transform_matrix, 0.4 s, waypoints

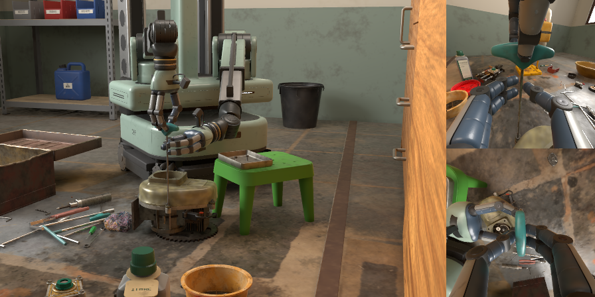R 633 -360 340, 0 0 -100, 43 -90 0, 10, tips 0 -14 145, 12 14 147, -12 13 146. L 632 -353 276, 34 -93 -11, -94 -34 0, 6, tips 0 12 146, 12 -11 146, -12 -11 147. Camera 1989 -900 585, -87 45 -21, 46 89 0
right matrix: 0.901 0.434 0.000 0.633 0.434 -0.901 0.003 -0.360 0.001 -0.003 -1.000 0.340; gripper: 0.010; thumb: 0.000 -0.014 0.145; index: 0.012 0.014 0.147; middle: -0.012 0.013 0.146
left matrix: 0.036 -0.940 0.340 0.632 -0.100 -0.342 -0.934 -0.353 0.994 -0.001 -0.106 0.276; gripper: 0.006; thumb: 0.000 0.012 0.146; index: 0.012 -0.011 0.146; middle: -0.012 -0.011 0.147

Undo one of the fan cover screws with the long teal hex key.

right matrix: 0.186 0.983 -0.002 0.631 0.983 -0.186 0.002 -0.359 0.002 -0.003 -1.000 0.340; gripper: 0.000; thumb: 0.000 0.006 0.135; index: 0.012 -0.003 0.140; middle: -0.012 -0.003 0.139
left matrix: 0.036 -0.940 0.340 0.632 -0.100 -0.342 -0.934 -0.353 0.994 -0.001 -0.106 0.277; gripper: 0.007; thumb: 0.000 0.013 0.146
